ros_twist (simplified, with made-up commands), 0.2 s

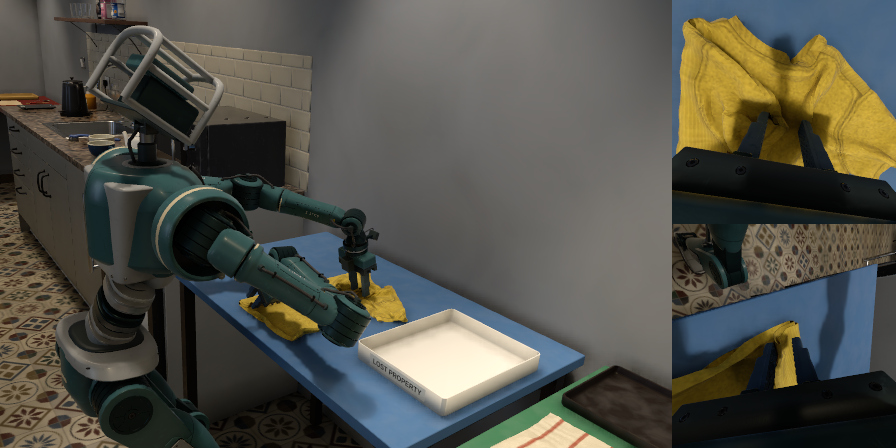R 304 29 832, 0 65 -76, -1 76 65, 22. L 603 -49 823, 20 1 -98, 0 -100 -1, 40. Base. Camera -413 -1198 1507, 59 74 -31, 79 -61 5

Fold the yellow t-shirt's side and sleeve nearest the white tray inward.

right_twist: {linear: {x: -0.001, y: -0.010, z: 0.001}, angular: {x: 0.00, y: 0.00, z: 0.00}}
right_gripper: {position: 0.022}
left_twist: {linear: {x: 0.000, y: -0.033, z: 0.006}, angular: {x: 0.00, y: 0.00, z: 0.00}}
left_gripper: {position: 0.041}
cmd_vel: {linear: {x: 0.000, y: 0.000}, angular: {z: 0.00}}
